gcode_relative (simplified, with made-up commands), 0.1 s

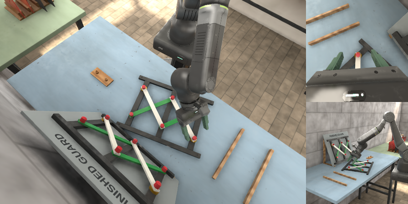R 558 302 939, 32 58 -75, 87 -49 0, 80. Camera 794 208 1564, -37 -17 -91, -52 85 5

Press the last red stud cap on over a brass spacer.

G91 G1 X-5.1 Y-9.0 Z13.3
